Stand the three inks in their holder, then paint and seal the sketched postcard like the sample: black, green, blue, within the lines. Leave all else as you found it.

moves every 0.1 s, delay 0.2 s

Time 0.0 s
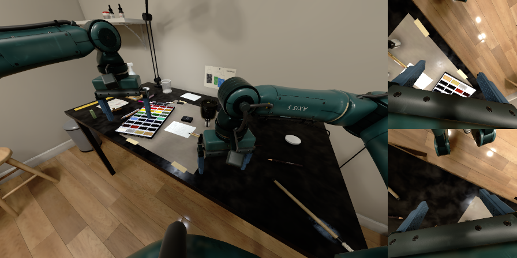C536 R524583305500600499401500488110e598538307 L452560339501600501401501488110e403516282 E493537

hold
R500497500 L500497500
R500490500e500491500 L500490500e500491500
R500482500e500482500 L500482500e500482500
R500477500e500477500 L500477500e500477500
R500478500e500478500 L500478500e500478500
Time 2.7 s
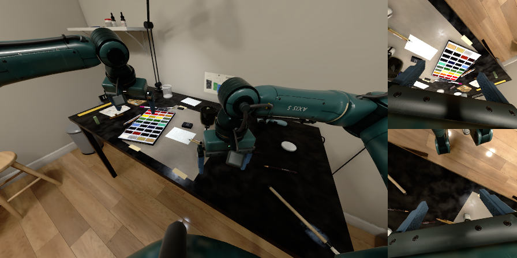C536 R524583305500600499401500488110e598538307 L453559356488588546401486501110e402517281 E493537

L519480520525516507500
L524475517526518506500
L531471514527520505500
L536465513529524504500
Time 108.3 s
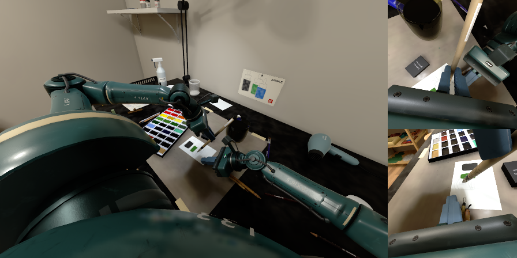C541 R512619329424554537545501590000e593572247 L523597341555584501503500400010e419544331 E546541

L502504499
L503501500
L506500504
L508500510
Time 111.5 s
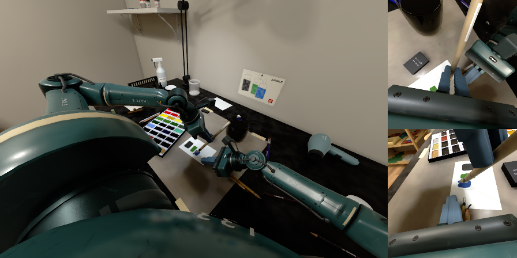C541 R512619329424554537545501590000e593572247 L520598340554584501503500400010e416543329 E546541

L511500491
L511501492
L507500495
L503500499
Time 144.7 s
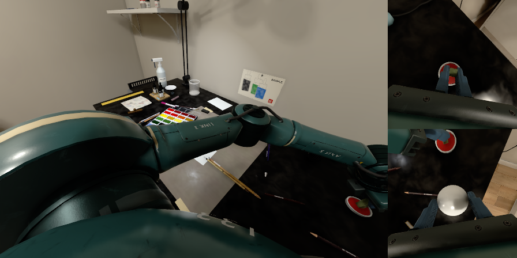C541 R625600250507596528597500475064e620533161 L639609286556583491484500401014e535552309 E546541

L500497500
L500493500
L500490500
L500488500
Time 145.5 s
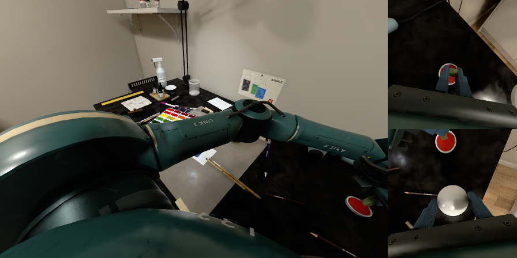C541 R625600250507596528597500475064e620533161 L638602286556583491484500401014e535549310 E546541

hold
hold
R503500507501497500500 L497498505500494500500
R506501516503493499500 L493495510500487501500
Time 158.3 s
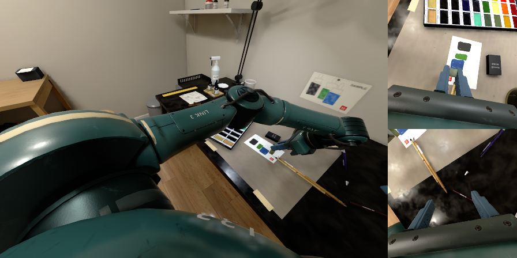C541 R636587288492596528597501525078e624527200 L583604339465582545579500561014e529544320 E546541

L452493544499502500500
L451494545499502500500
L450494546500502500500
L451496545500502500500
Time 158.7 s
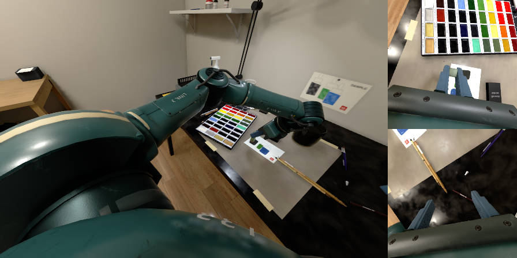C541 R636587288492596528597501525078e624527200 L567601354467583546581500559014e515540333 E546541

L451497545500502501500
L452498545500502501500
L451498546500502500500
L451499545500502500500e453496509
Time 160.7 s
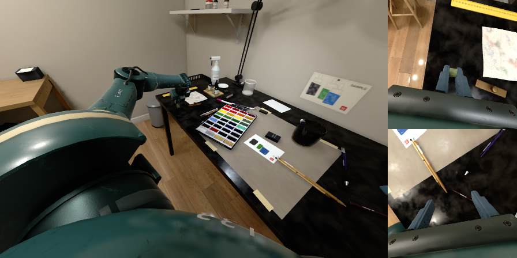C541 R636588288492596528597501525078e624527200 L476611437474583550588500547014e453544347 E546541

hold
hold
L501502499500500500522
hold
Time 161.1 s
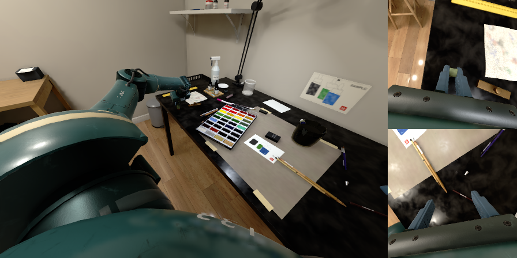C541 R636588289492596528597501525078e624527200 L476613437474583550588500547014e454545348 E546541

hold
hold
hold
hold
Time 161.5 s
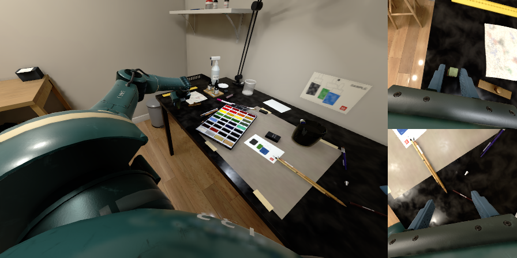C541 R636588288492596528597501525078e624527200 L476613437474582550588500547036e454545348 E546541

L501497500
L500491500
L500482500
L499471500
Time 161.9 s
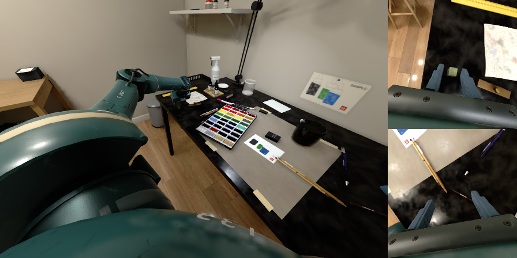C541 R636588288492596528597501525078e624527200 L477612436474583550588500547036e453544347 E546541

L500459500500501500540
L500450500500500500540
L500449500499500500540
L499453501499500500534
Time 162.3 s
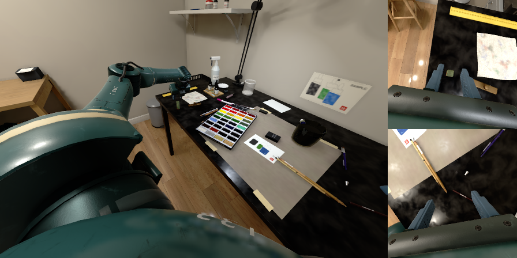C541 R636588288492596528597501525078e624527200 L476599436474582550589500546041e450541347 E546541

L499465500500500500500
L500477500
L500488500
hold
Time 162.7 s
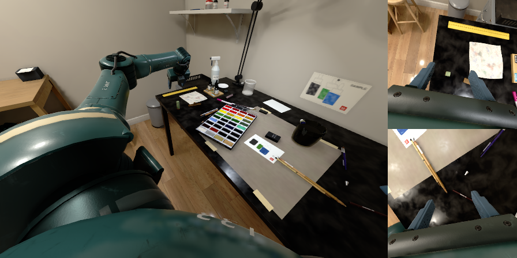C541 R636588288492596528597501525078e624527200 L476581436474583550589500546077e449535346 E546541

hold
L500500500
hold
hold
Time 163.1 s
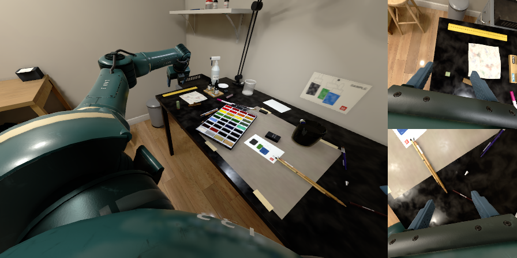C541 R636588288492596528597501525078e624527200 L476579436474583550589500546079e449534346 E546541

hold
hold
hold
hold
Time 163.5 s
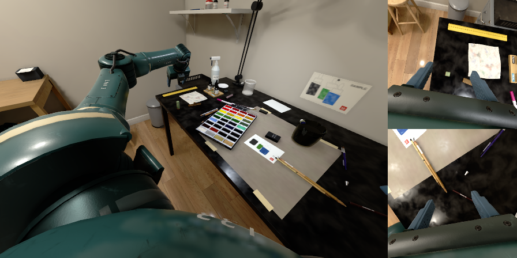C541 R636588288492596528597501525078e624527200 L476579436474583550589500546079e449534346 E546541

hold
hold
hold
hold
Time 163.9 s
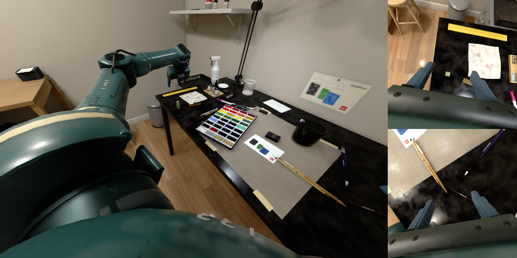C541 R636588288492596528597501525078e624527200 L476579436474583550589500546079e449534346 E546541

hold
hold
hold
hold
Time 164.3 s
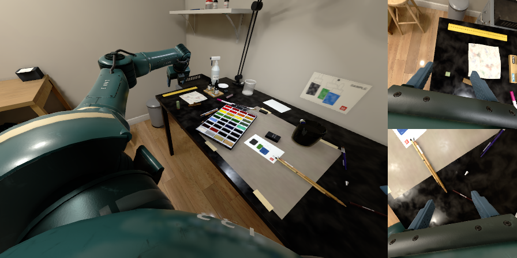C541 R636588288492596528597501525078e624527200 L476579436474583550589500546079e449534346 E546541

done
